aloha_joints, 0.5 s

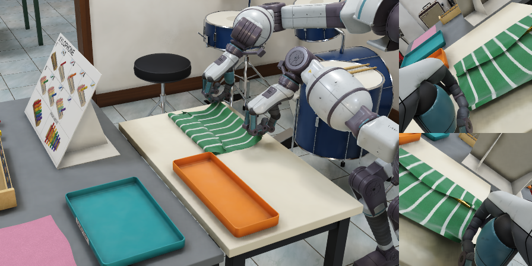R joints 88 69 -52 124 52 -75 51, 694 -309 32, 0 0 -100, 100 2 0, 0, tips 24 49 133, 28 64 135, 9 54 90. L joints 102 28 -70 119 37 -102 77, 689 -37 30, 0 0 -100, -100 -2 0, 0, tips 24 -49 134, 28 -65 136, 9 -54 90. Torso joints 274. Base. Camera 1524 1232 815, -39 -80 -46, -90 44 2
[1.787, 0.481, -1.225, 2.083, 0.644, -1.778, 1.350, 0.00, 0.024, -0.049, 0.134, 0.028, -0.065, 0.136, 0.009, -0.054, 0.090, 1.534, 1.196, -0.901, 2.166, 0.906, -1.301, 0.888, 0.00, 0.024, 0.049, 0.133, 0.028, 0.064, 0.135, 0.009, 0.054, 0.090, 0.274, 0.000, 0.000, 0.000]

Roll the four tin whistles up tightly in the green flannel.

[1.789, 0.480, -1.224, 2.083, 0.645, -1.779, 1.349, 0.00, 0.028, -0.072, 0.119, 0.033, -0.043, 0.120, 0.009, -0.054, 0.082, 1.536, 1.193, -0.900, 2.164, 0.907, -1.304, 0.885, 0.00, 0.028, 0.071, 0.119, 0.033, 0.043, 0.120, 0.009, 0.054, 0.082, 0.274, 0.000, 0.000, 0.000]
